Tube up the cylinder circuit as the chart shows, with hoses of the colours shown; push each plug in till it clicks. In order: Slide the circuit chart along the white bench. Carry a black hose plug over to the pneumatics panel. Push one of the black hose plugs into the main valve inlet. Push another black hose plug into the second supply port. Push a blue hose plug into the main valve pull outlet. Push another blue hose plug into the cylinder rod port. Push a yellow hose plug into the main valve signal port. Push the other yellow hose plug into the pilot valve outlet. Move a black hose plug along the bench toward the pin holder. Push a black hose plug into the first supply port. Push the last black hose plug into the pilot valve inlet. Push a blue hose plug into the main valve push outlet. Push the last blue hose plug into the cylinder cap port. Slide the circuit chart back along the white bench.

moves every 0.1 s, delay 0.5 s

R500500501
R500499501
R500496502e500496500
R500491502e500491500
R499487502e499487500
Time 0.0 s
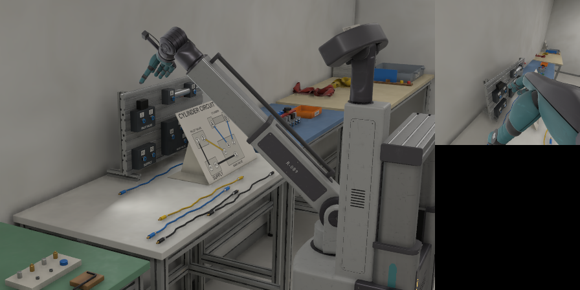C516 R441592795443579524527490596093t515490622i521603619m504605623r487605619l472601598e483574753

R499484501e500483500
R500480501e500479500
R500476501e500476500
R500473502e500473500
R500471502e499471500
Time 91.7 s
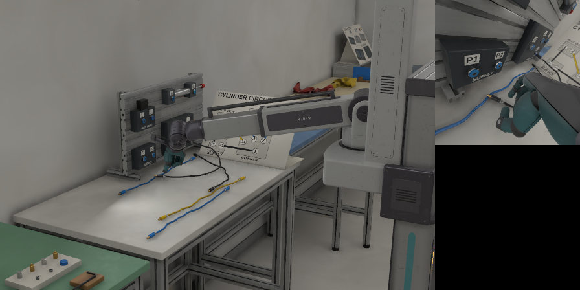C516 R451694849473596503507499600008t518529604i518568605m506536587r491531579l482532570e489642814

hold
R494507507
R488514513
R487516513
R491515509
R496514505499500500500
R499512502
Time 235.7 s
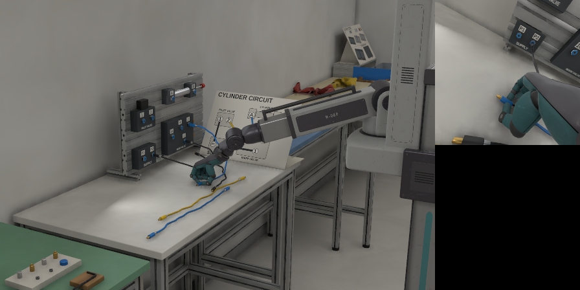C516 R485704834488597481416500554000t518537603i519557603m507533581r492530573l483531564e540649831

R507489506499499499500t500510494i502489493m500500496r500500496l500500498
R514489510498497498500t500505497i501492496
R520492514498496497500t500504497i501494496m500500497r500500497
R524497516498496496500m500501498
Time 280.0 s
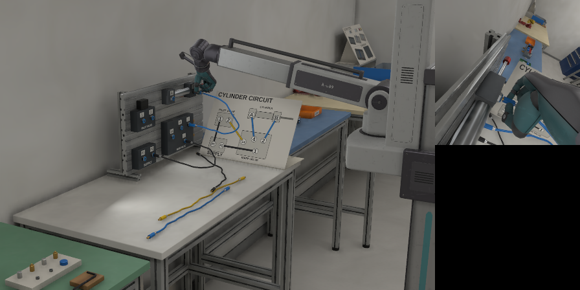C516 R480635929471596497554519582000t514539602i519559604m507533570r492529564l483531556e504587895

Rt501492501i499506501m500500504r500500503l500500503
Rt503488502i499509501m500501506r500501506l500500505
Rt504489502i499506500m500502511l500501510
Rt503496500i500502500m500501506l500500506
Rt501500500m500501505r499501503l500500506
Rm500501503r499501503l500500505
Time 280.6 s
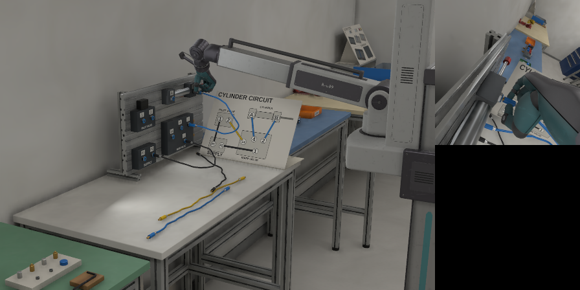C516 R480635929472596497554518582000t514537602i519561604m507533570r492529565l483531557e504587896

Rt500501500r499501503
Rm500501503r500501503
Rm500501503r500501503l501501502
Rm500501503
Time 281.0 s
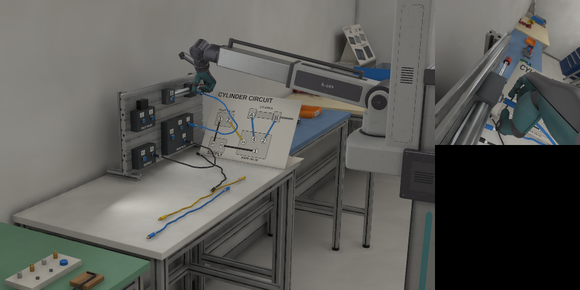C516 R480635930472596497554518582011t517525604i518569605m507534579r492530571l482531564e504587896

Rm500501503l500501502
hold
Rl500501501
hold
R501500501501500501500
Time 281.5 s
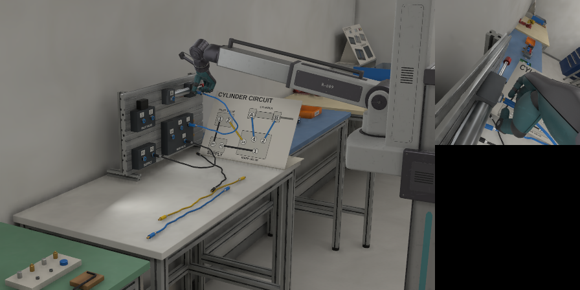C516 R480635930472596497554519582010t517527604i518568605m507535584r492531577l482531569e504587896

R504501499503497506500
R507501498505494510500
R506500499504496508500
hold
R500500501
hold
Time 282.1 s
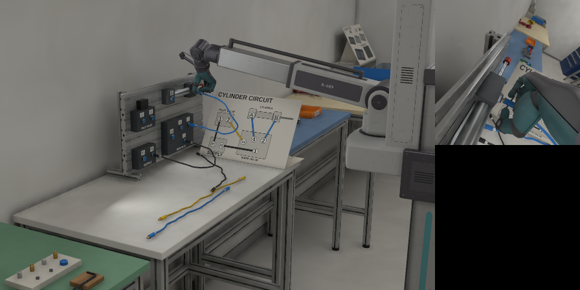C516 R480635930470595498553518582010t517527604i518568605m507536586r491532578l482532570e504587895

hold
hold
hold
hold
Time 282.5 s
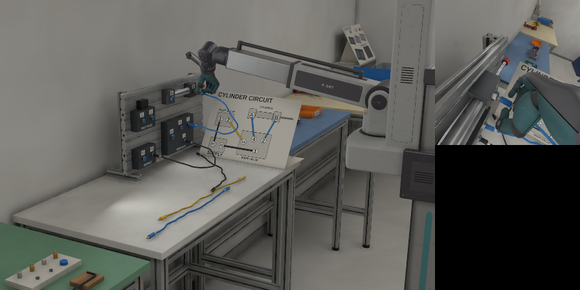C516 R481635929462592501548519586010t517527604i518568605m507536586r491532578l482532570e512589892

hold
R499499501500499500500
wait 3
Rt500503500i500497500
Rt500505500i500495500
hold
Ri501495499
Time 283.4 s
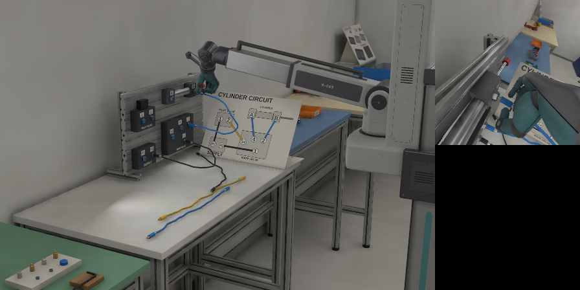C516 R481635929462592500547519586010t517527604i518568605m507536586r491532578l482532570e512589892

Rt500502500i501495499
Ri501495499
Rt500502500i500495499
Rt500503500i500495499
Rt500502500i501495499
Rt501504497i501496497m500500499r500499499l501500499
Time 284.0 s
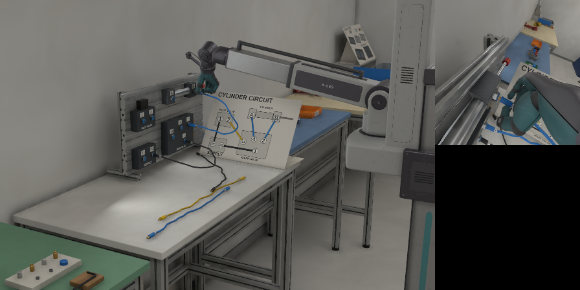C516 R481635929462592500547519586003t517532604i518563605m507536586r491532578l482532570e512589892

Rt501509495i502492494m500498496r500499496l501499497
Rt501513492i502488491l502499496
Rt501511493m500498496r500499496l502499496
Rt501513493i502486491m500498496r500499496l502500496
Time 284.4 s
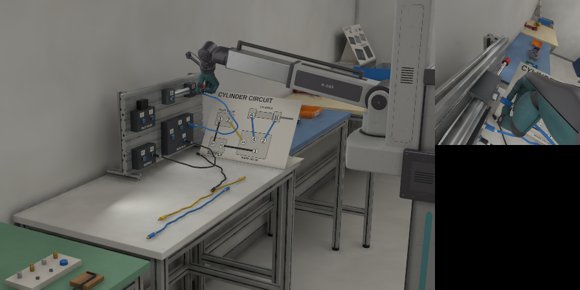C516 R481635929462592500547519586000t517533604i519558604m507536586r491532578l482532570e512589892

Rm500498496r500499496l501499496
Rm500499496r500499496l501499496
Rm500499496r500499496l501499496
Rm500499496r500499496l501500497
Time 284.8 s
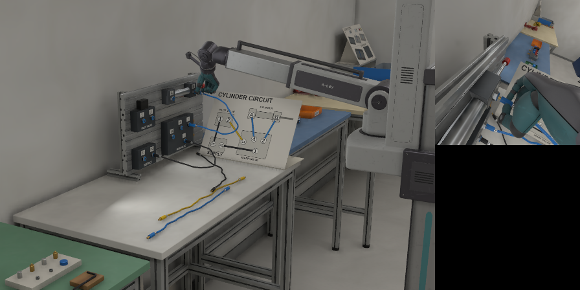C516 R481635929462592500547519586000t518536603i520557604m507535583r492531575l482531568e512589892

Rm500499496r500499496
Ri503486490m500499496r500499496l500501498
hold
Rm500500497r500500496l500501498
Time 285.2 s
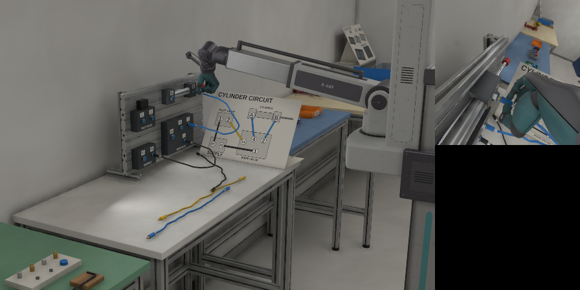C516 R481635929461592500547519586000t517537604i520557604m507533579r492530572l483530562e512589892

hold
hold
Rm500501498r500500497
hold
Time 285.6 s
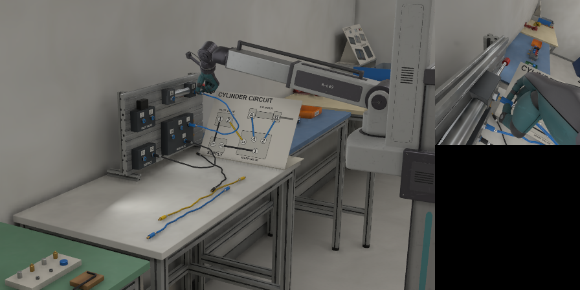C516 R481635929461592500547519586000t517537604i519557604m507532573r492529567l483530558e512589892

R499500501
R498500501
R497500501
R497500502
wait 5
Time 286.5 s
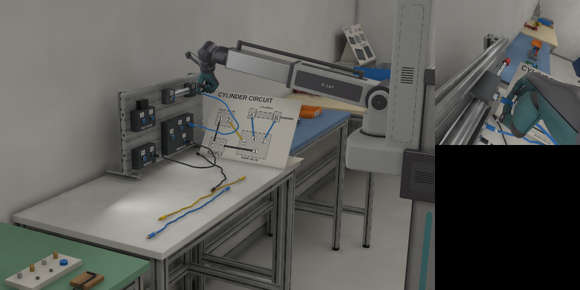C516 R481635929462592500547519586000t517537604i519557604m507532570r492528564l483531556e512589892

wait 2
R496500502t504518488i505481485m500500501l501500501
R495500502t504520486i505479482
R495500502t505521486
R494500503
R493500503l500500501
R492501503i505479482m500500499
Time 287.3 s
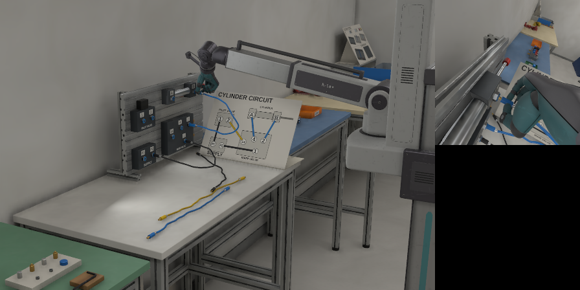C516 R481635929461592501547519586000t516537604i519557604m507532570r492528564l483531556e512589893

R492501504
R492501504
Rt505521485
hold
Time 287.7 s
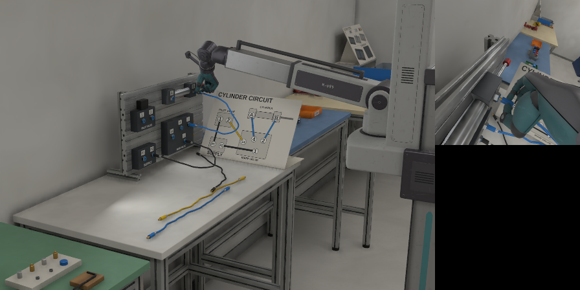C516 R480635929461592501547519586000t516537603i519557604m507532570r492529564l483531556e511588893

hold
hold
hold
hold
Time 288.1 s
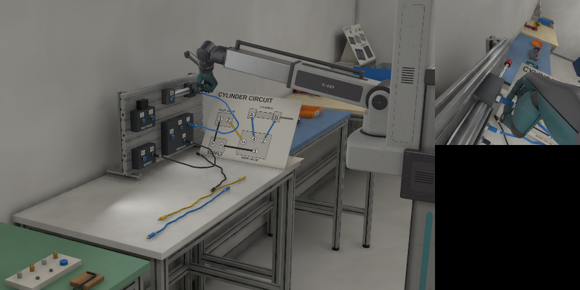C516 R479635930461592501547519586000t516537603i519557603m507532570r492528564l483531556e510588893

hold
R498501501
R501501500
R502501500
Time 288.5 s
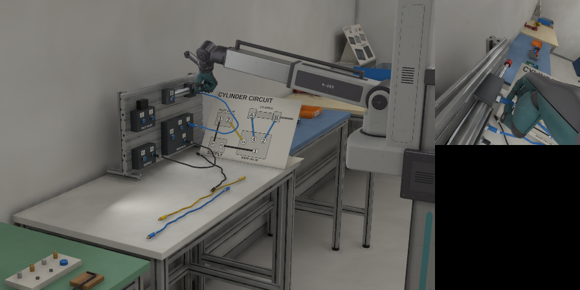C516 R479635930461592501548519586000t516538603i519557603m507532569r492528564l483531556e510588893

R502500500
hold
R501500500
hold
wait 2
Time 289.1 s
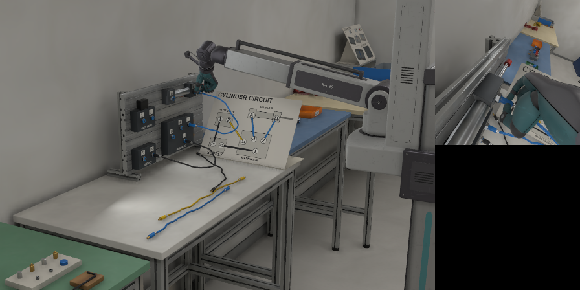C516 R480635930461592501547519586000t517537604i519557603m507532569r492528564l483531556e511588893

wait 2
Rt501512493i502489493r500500499
Rt499500500i500501500r500500501l501500500
Rt500499500r499500500l500500499
Rr500500499l499500500
Rt500499499i500500499r500500499l500500501
Rt500499500l500500501
Rt499495500i499504500m500500501r500500501
Rt499491499i498509501m500501508r500499505l500500506
Rt499489499i498511501m500502509r499501509l500500509
Rt500495499i499506501m499502512r499501507l500501510
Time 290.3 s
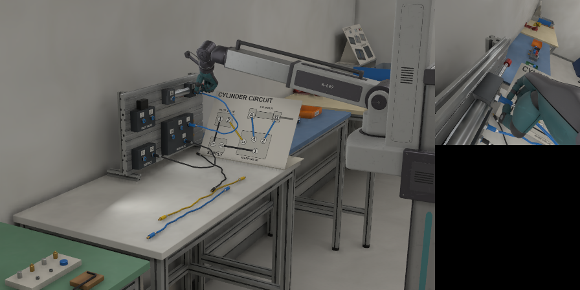C516 R480635929462592500547519586000t517536605i519559604m507532569r492528564l482531556e511588893

Rt501500500m499502506r499501505l500501504
Rm499502505r500501503l500501502
Ri500499500m500501503r500501503l500501502
Rm500501503r500501503
Rm500501503r500502503l500501505
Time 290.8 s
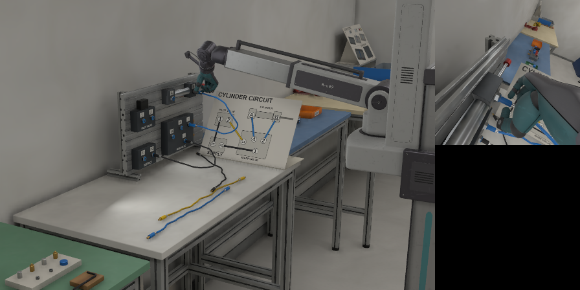C516 R480635929462592500547519586008t517527604i518567605m507533576r492528568l482531561e511588893

Rm500501503
Rl500500502
R503495500l500500501
R509485499
R518479498500502500500
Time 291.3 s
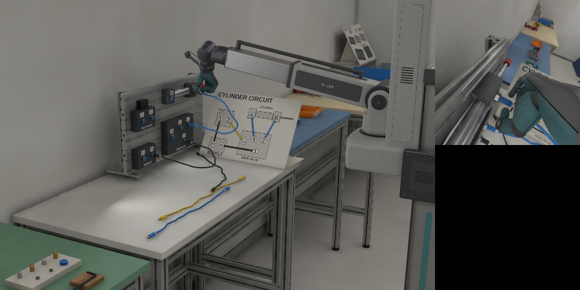C516 R480635929462592500547519586010t518527604i517569605m506535584r492530576l482532567e511588893

R527481496501505500500
R532486495501507499500
R535492495500509498500
R536494496500509499500
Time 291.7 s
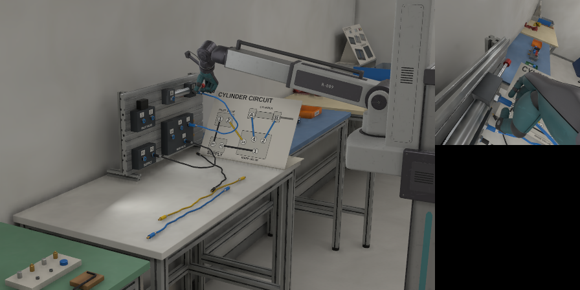C516 R481634929462592500547519586010t518527604i517569605m506536586r492532578l482532570e512587893

R534495496500508499500
R530496495500508498500
R526496496500507498500
R518497498500505499500
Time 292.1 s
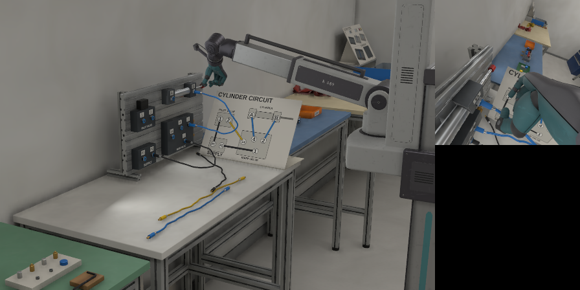C516 R491626928462592504552518583010t518527604i517569605m506536586r492532578l482532570e521581890

R508499500
hold
hold
hold
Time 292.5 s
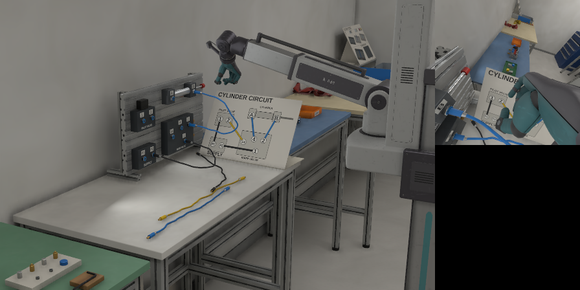C516 R507623925464593509563517576010t518527604i517569605m506536586r492532578l482532570e531579887

hold
B500502500
B502508500
B503515500
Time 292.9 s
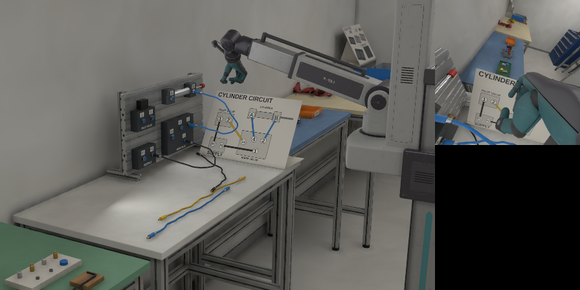C516 R512622925465593511566517573010t518527604i517569605m506536586r492532578l482532570e534579886

B505523500
B507532500
B508539500
B509546500
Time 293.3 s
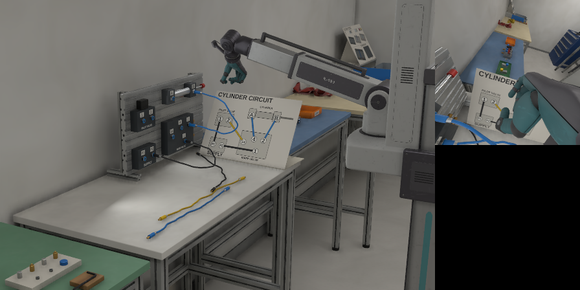C516 R511622924465593511566517573010t518527604i517569605m506536586r492532578l482532570e534579885

B511552500
B512556500
B512561500
B513564501
